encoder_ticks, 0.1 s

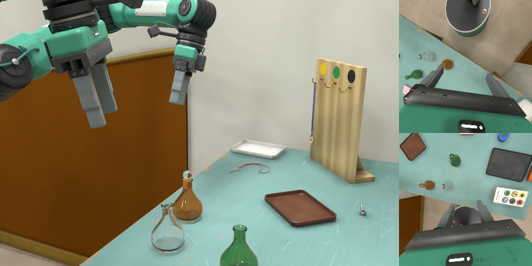R joints 113 7 -87 87 -74 85 -129, 543 122 304, 14 18 -97, 51 -85 -9, 55. L joints 27 110 -21 111 127 -90 41, 383 507 236, -6 -30 -95, -49 84 -23, 105. Torso joints 544. Camera 997 -292 447, -55 79 -28, 82 57 0
3329,2127,1057,3033,1203,3016,580,55,2353,3304,1805,3308,3494,1028,2513,105,544

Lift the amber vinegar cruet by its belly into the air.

3323,2114,1063,3053,1183,2967,523,55,2349,3294,1778,3301,3527,1066,2579,105,544
